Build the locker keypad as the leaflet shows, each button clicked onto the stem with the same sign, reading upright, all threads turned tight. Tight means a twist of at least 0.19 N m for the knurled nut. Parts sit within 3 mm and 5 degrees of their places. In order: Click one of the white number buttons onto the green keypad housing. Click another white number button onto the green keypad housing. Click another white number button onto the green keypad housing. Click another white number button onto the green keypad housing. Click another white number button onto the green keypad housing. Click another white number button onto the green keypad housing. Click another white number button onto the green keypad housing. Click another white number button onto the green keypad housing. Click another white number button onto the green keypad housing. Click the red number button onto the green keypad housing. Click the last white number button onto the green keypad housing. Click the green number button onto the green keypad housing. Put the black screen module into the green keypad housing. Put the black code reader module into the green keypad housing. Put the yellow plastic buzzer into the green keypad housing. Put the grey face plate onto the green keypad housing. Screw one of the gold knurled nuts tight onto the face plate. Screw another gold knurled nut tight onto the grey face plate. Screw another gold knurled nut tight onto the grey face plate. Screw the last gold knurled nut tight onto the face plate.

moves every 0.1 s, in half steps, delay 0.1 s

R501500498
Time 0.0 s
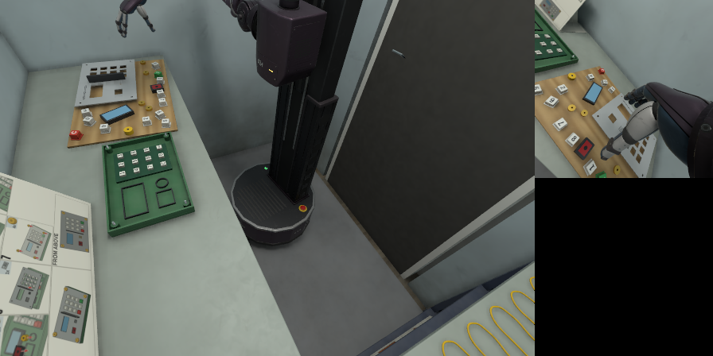C550 R393598489500600500419500442081t513490603i518589604m503590605r489590602l476588586e443563562

R501494498
R501482498e500486500
R501464498e500470500
R501450498e500456500
R501446498e500452500
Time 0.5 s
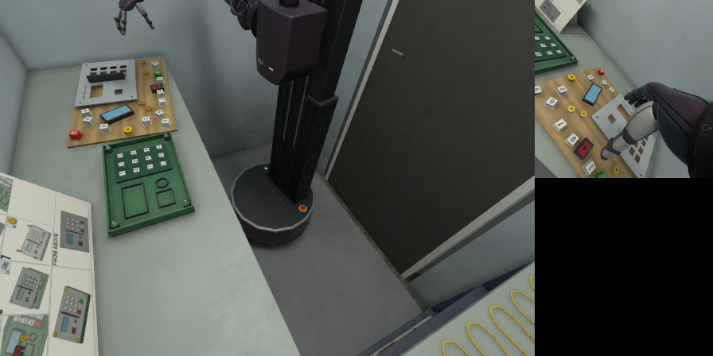C550 R393593489500600500419500442081t513490603i518589604m503590605r489590602l476588586e444557562

R502448499e501452502
R502450499e501452502
R501448498e501452502
R501450498e500454500
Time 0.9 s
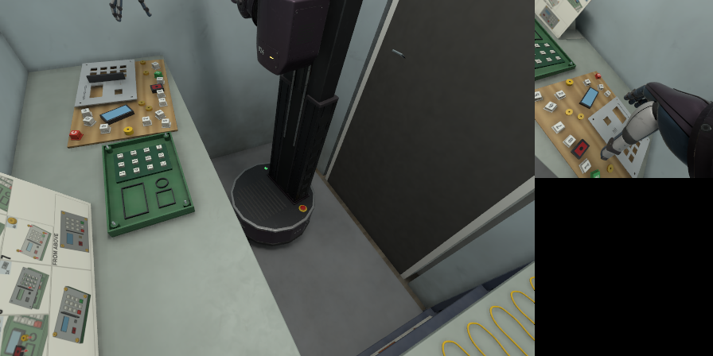C550 R393583489500600500419500442081t513490603i518589604m503590605r489590602l476588586e444547562

R501454498e500458500
R501464498e499466502
R501474498e497474503
hold
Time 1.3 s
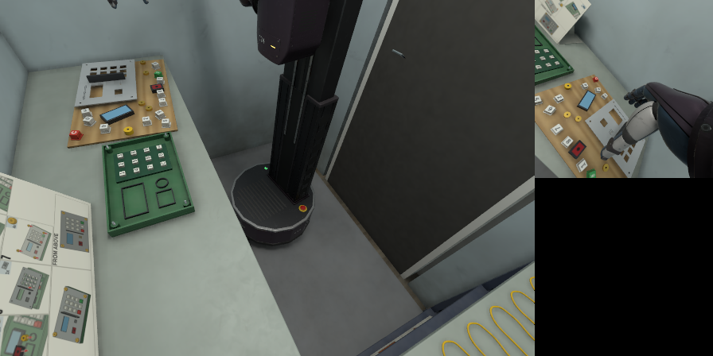C550 R393575489500600500419500442081t513490603i518589604m503590605r489590602l476588586e444539562

hold
hold
hold
R501498498
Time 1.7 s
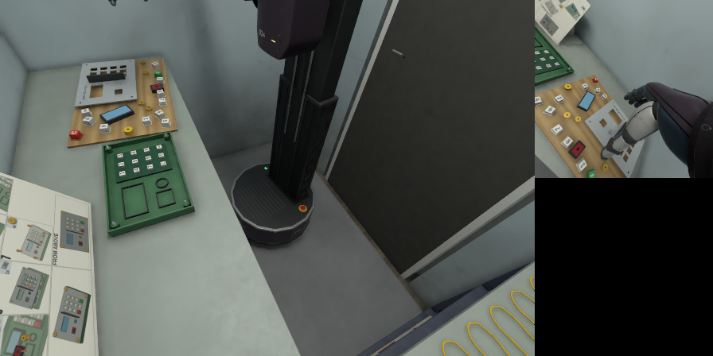C550 R393574489500600500419500442081t513490603i518589604m503590605r489590602l476588586e443539562

hold
Ri499500500m500494500r500499500
Ri497500500m500472495r500483501l501493503
Ri496500500m501453477r501456489l503469505
Ri496500500m502456463r502447464l506449489
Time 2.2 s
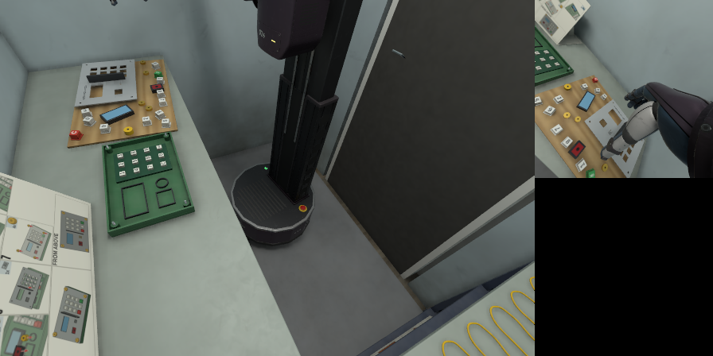C550 R393574489500600500419500442073t513490603i515589604m503561599r490570602l477577590e443539562

Rm502476466r502464455l505454464
Rm501492481r501487467l504477460
Rm500498493r501499485l501496475
Rm500500496r500500496l500500494
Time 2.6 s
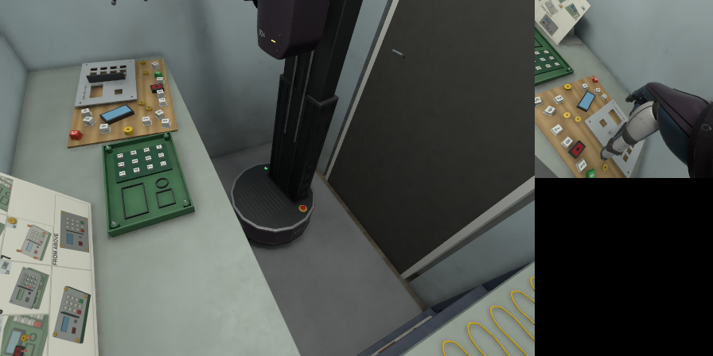C550 R393574489500600500419500442060t513489603i513588604m505536566r492534558l482533552e443539562

R500502500500502500500t500505501i500495501r500500497l500500498
R491516513500512500500t500511501i500488501m500500498r500500499
R479534531500526500500t500515501i500488501r500500499
R468556548500542500500t500513500i500492499e506536515
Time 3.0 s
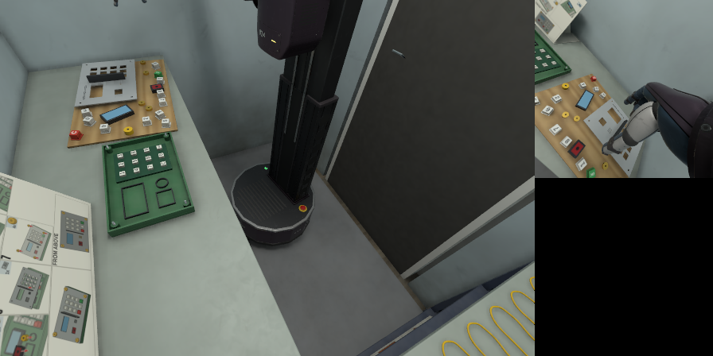C550 R391577492500600500415500448044t513500605i513576606m505537563r492534556l482533551e443543563

R459572561502554499500t500512500i500492499e510522514
R455578569502560501500t500512500i500490500e508508508
R453580571502562501500t500506500i500495500
R452582574501564502500t500503500i500495500
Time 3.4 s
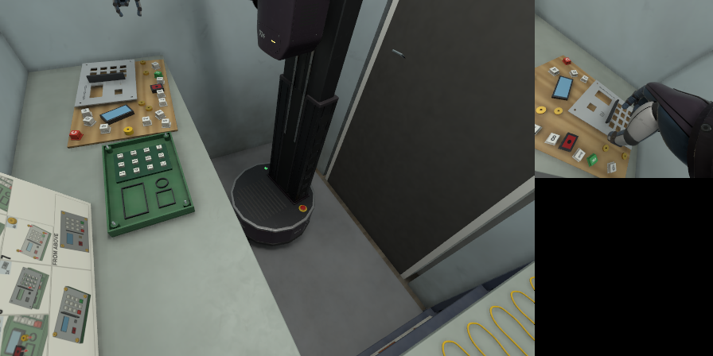C550 R382592505501600500401500483026t513513605i513566606m505536563r492534556l482533550e444547565

R451582572500562500500t500502500i500497500
R452582574502562499500i500495500
R452582574502562501500t501518497i502481496m500500498r500500498l501501498
R452582574502564501500t500506499i500493499m500500499r500500499l501500499
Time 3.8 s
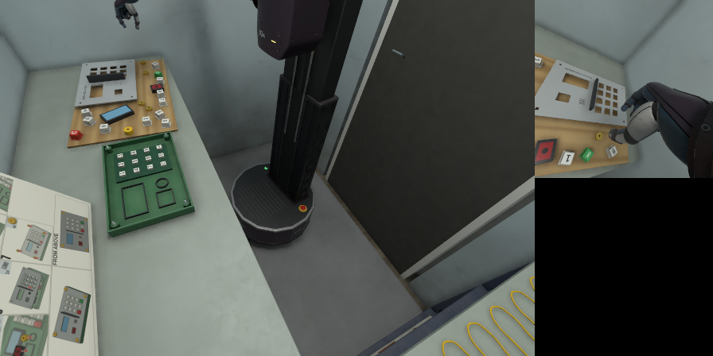C550 R374606517501600499402501519022t513515605i513562605m505536563r492534555l482533550e443552564

R453580571502562501500t499498500i499504500m500501500r500500501
R453582571502562499500t499491501m500500501r500500501l500500501e479594470
R454584573502564501500e475572463
R453580571502562501500e469554455
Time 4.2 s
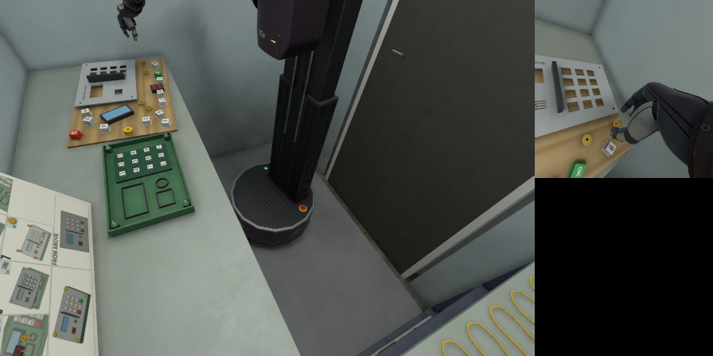C550 R364623533501600499421501561021t512516604i513562605m505537562r492534555l482533550e438573559

R455578569502560501500e465546448
R462564558502550501500e469538448
R472546543502538501500e473524456
R487524522502520501500e484514473
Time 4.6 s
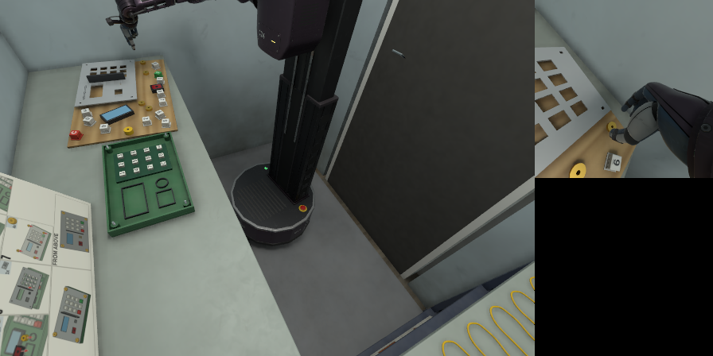C550 R356637545501600500446501584022t512515604i512563605m505536562r492534555l482533550e432580550

hold
hold
hold
hold
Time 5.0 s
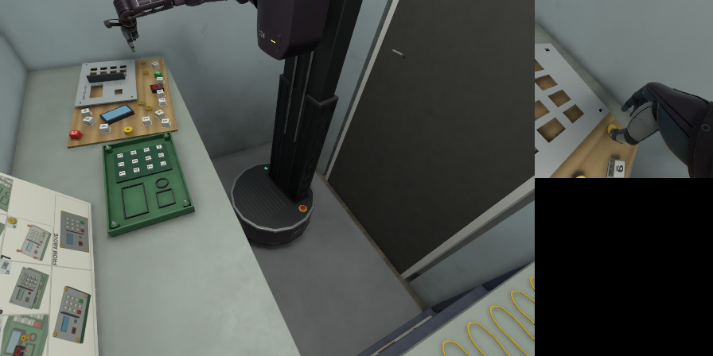C550 R355638546501600500449500586022t512515604i512563605m505536562r492534555l482533550e431581548

R502498499
hold
R504496499
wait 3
B501502499
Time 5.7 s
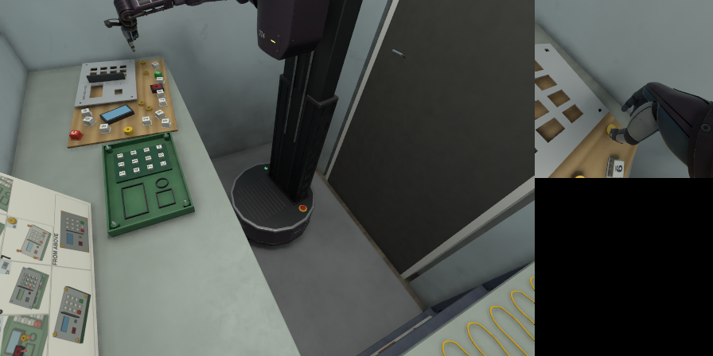C550 R355637546500600500449500586022t512515604i512563605m505536562r492534555l482533550e431581549

B504509495
B508520488
B512532482
B517542476
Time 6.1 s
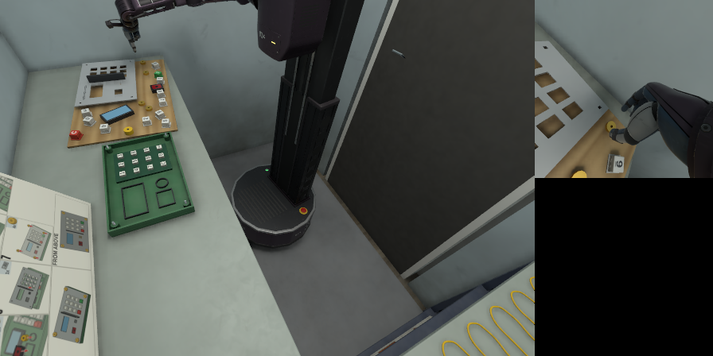C550 R359638544500600500451500587022t512515604i512563605m505536562r492534555l482533550e435581544

B521550472
B524556468
B526561465
B527562463
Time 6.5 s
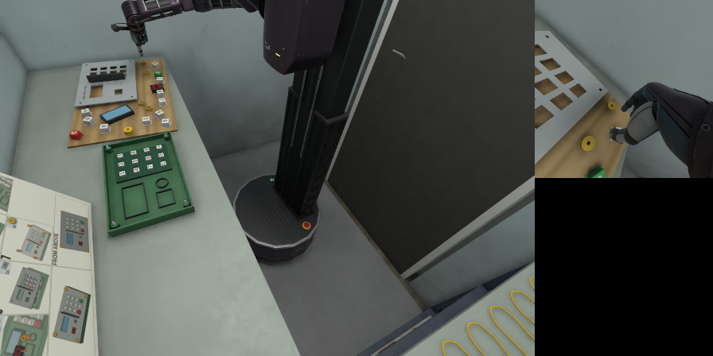C550 R371637535500600500459500591022t512515604i512563605m505536562r492534555l482533550e446581529

B527564462
B527564462
B526562464
B524556468
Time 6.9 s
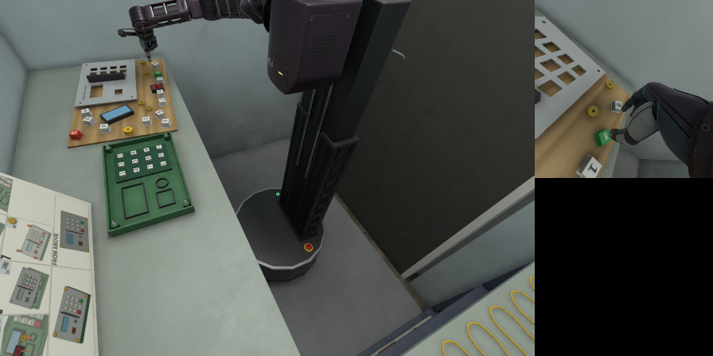C550 R383637523500600500469500595022t512515604i512563605m505536562r492534555l482533550e457581510

B521551471
B517542476
B513533481
B509523487
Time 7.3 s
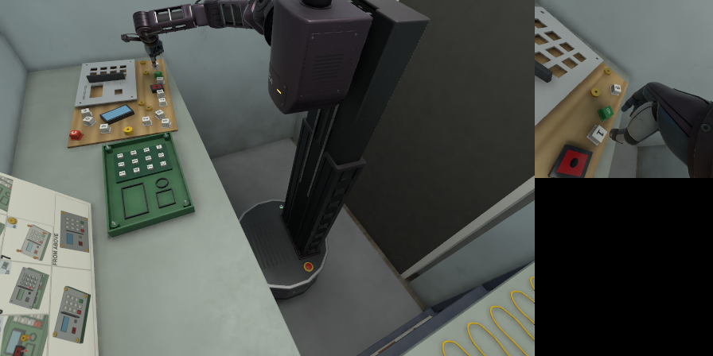C550 R390637515500600500476500597022t512515604i512563605m505536562r492534555l482533550e464581495

B505511493
hold
hold
hold
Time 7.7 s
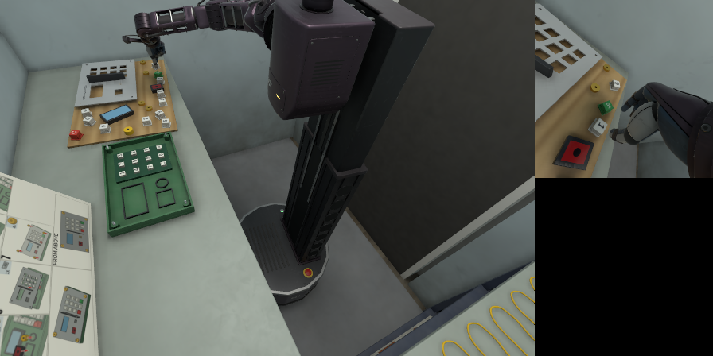C550 R391638514501600500477500597022t512515604i512563605m505536562r492534555l482533550e464581493

hold
hold
hold
hold
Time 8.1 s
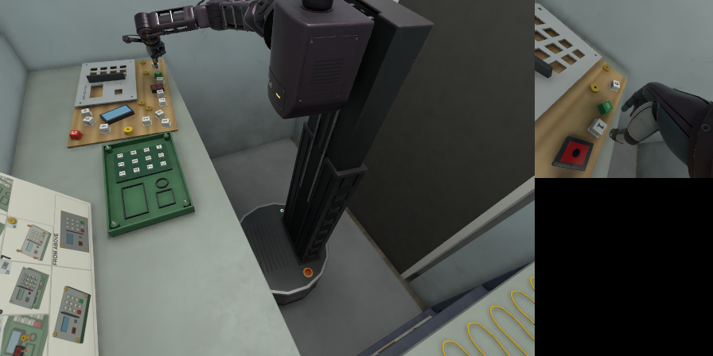C550 R391637514500600500477500597022t512515604i512563605m505536562r492534555l482533550e464581493

R501518498
R501538496e491508490
R500558494500502500500e485512483
R499564496e484518480
